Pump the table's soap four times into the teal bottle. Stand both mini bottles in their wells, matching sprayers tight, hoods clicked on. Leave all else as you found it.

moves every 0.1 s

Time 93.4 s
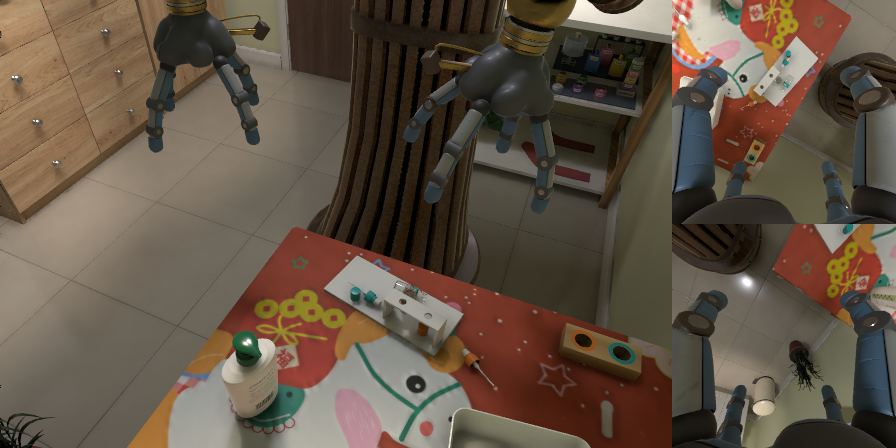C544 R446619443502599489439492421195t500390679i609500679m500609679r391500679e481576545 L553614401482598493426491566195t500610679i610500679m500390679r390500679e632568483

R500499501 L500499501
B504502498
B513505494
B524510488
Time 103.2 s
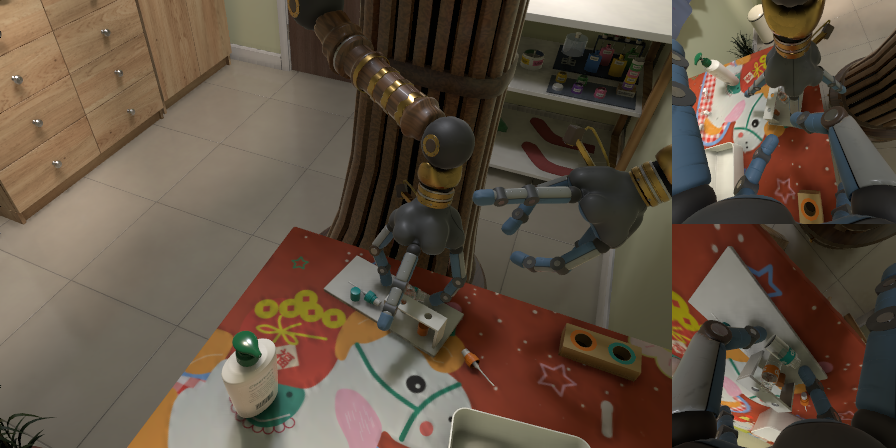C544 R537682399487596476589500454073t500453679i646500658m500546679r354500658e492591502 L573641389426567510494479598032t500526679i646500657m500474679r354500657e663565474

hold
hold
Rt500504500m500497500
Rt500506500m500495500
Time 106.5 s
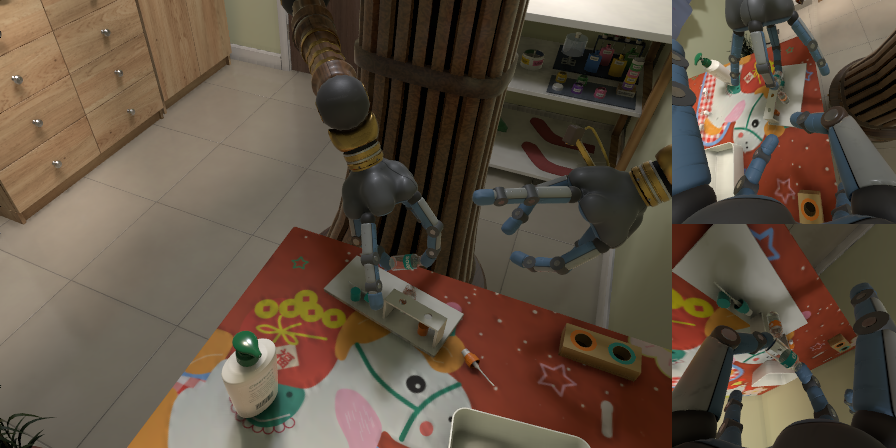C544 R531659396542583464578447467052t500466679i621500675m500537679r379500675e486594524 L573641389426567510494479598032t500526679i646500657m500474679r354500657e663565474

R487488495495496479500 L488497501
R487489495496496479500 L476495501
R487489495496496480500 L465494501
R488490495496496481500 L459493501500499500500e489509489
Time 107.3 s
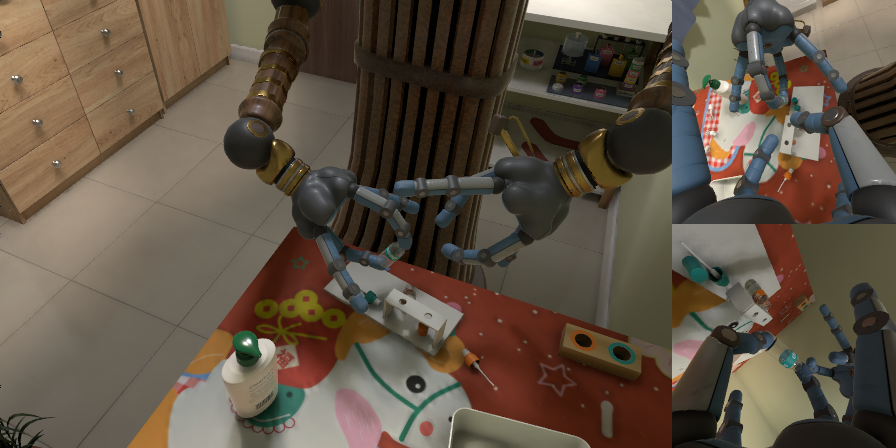C544 R523650391580547463543412482052t500466679i621500675m500537679r379500675e482593519 L544637388426567510494478597032t500526679i646500657m500474679r354500657e655572467

R496496499499498493500 L480499502
R497497500499499495500 L487501502
L493501501
hold
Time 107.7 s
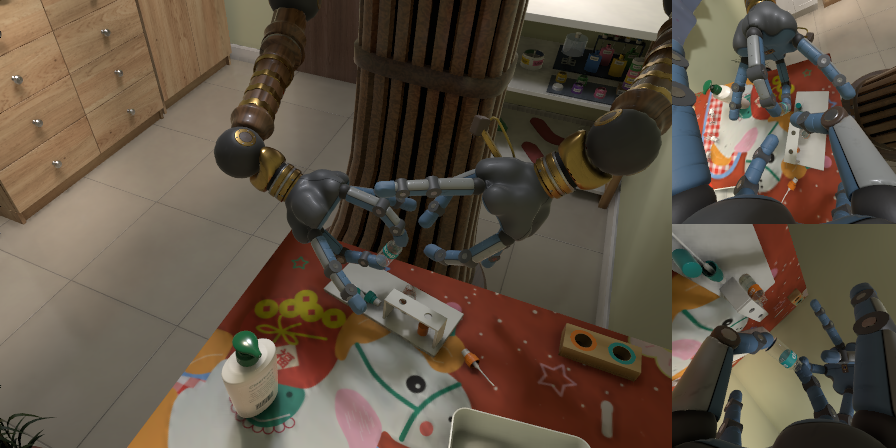C544 R523648391583542463538409483052t500466679i621500675m500537679r379500675e482593516 L539637389426567510494479597032t500526679i646500657m500474679r354500657e652574465

R500499501
hold
hold
L491502501t500501500m500499500
L482506502
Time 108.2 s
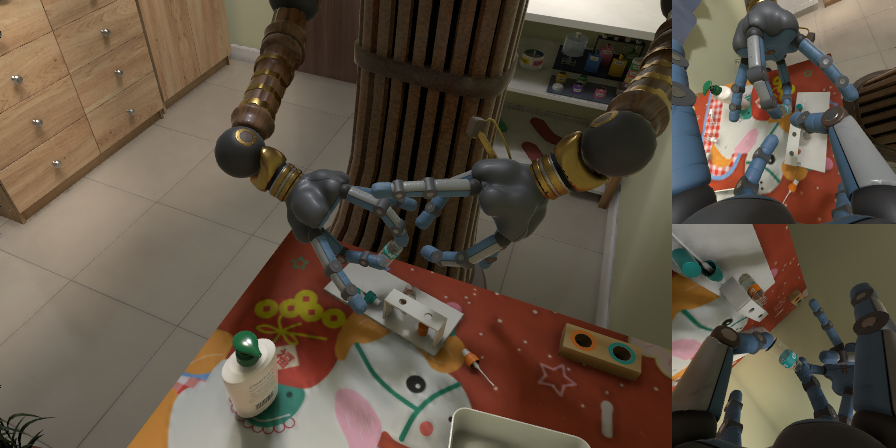C544 R523648391583542463538409483052t500466679i621500675m500537679r379500675e482593516 L537638389426567510494479597033t500526679i646500657m500474679r354500657e651574465

L478507502
L479506501499500499500
L483504501
L488503501
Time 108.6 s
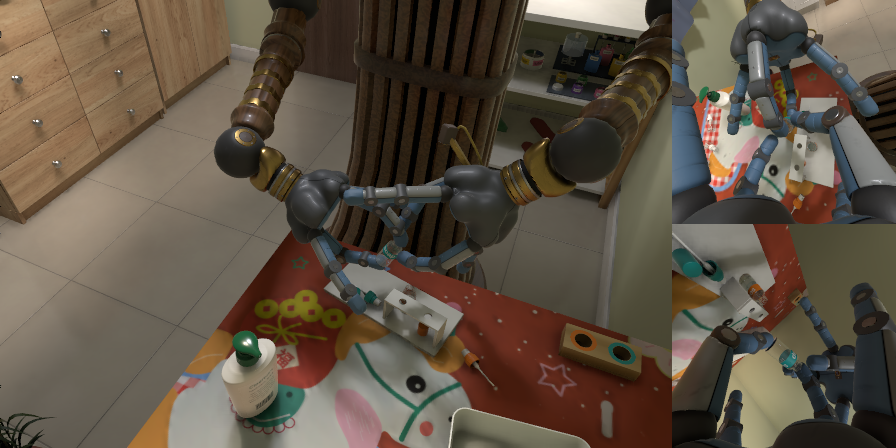C544 R523648391583542463538409483052t500466679i621500675m500537679r379500675e482593516 L529641389427567509494479598034t500527679i646500657m500474679r354500657e645578463

hold
hold
Lt500498500m500502500
L499499502t500495500m500505500
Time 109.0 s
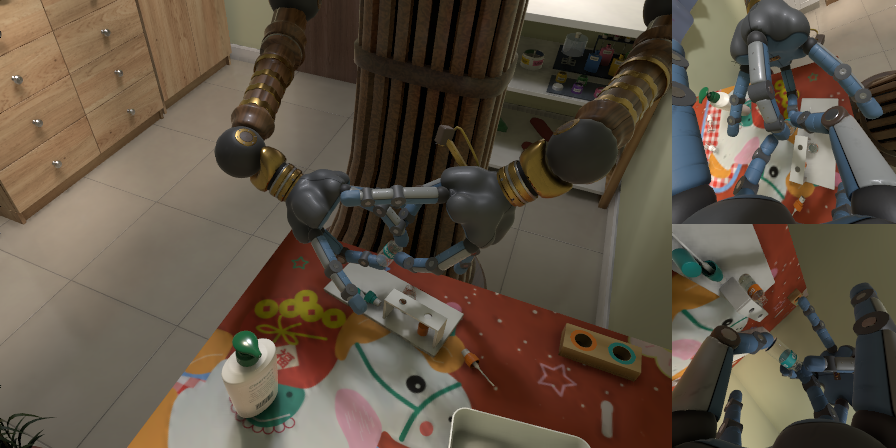C544 R523648391583542463538409483052t500466679i621500675m500537679r379500675e482593516 L528641389426567509493479598032t500526679i646500657m500474679r354500657e644578463

hold
Lt500495500m500505500
Lt500495500m500505500
Lt500495500m500505500
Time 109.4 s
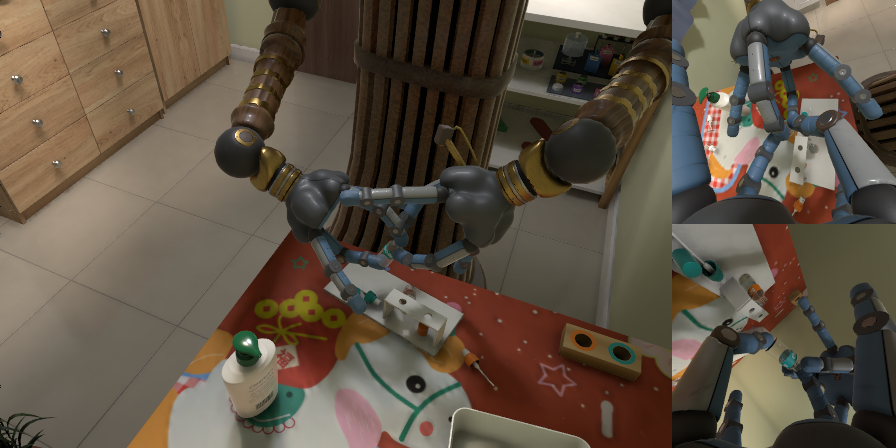C544 R523648391583542463538409483052t500466679i621500675m500537679r379500675e482593516 L528641389427567509493479598021t500520679i646500657m500479679r354500657e644579463

Lt500495500m500505500
Lt500495500m500505500
Lt500495500m500505500
Lt500498499m500503498
Lt500496497i496500503m500508495r504500503
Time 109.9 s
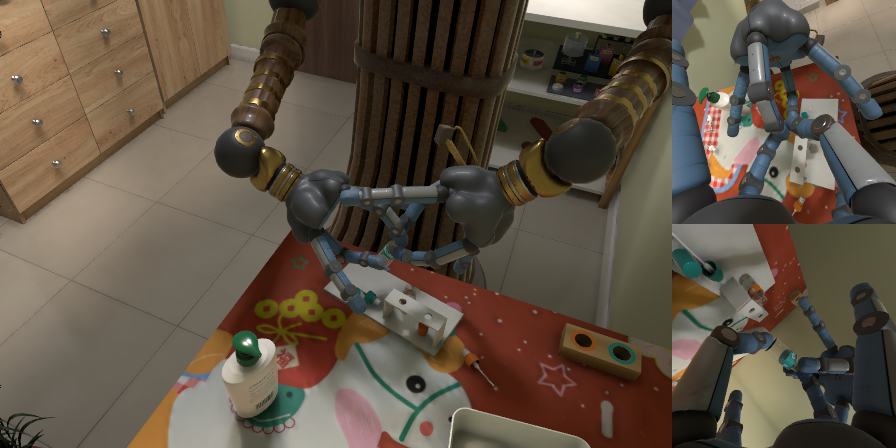C544 R523648391583542463538409483052t500465679i621500675m500537678r379500675e482593516 L528641389426567509493479598013t500515680i646500657m500483680r354500657e644578463

Lt500493495i493500506m500512492r507500506
Lt500492495i492500506m500512493r508500506
Li492500506r508500506
Lt500492496i492500506r508500506
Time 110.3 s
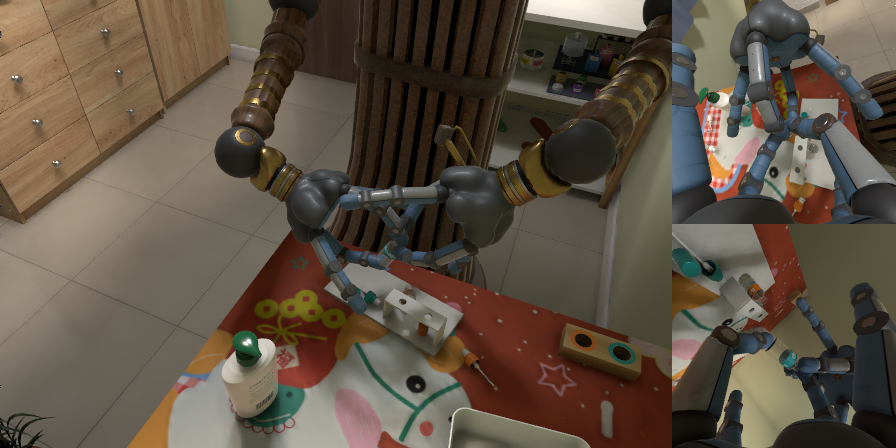C544 R523648391583542463538409483052t500466679i621500675m500537678r379500675e482593516 L528641389426567509493479598011t500515679i638500664m500485678r362500664e644579463

Li492500505r508500505
L500499501i492500505r508500505
Rt500506498m500490497 Li492500505r508500505
Rt500502499m500497499 Li492500505r508500505
